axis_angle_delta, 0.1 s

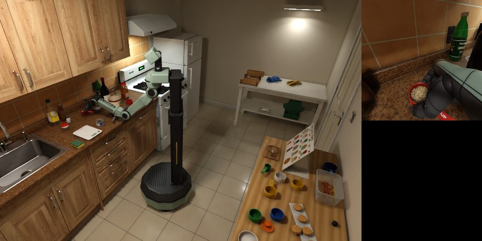R 854 -264 968, 60 14 -79, 24 -97 0, 40, tips 19 14 149, 19 93 150, 8 53 84, -13 49 74. Base. Camera -107 1809 2085, -3 -86 -52, -100 3 1

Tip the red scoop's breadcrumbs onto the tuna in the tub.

position: -0.4 0.7 3.0; rotation: 0.00 0.00 1.00 5.5; gripper: 2.5; thumb: 0.1 2.1 -0.2; index: 0.2 -2.0 -0.3; middle: 0.0 0.0 -0.4; ring: 0.0 0.1 -0.3
base: 0.0 0.0 0.0
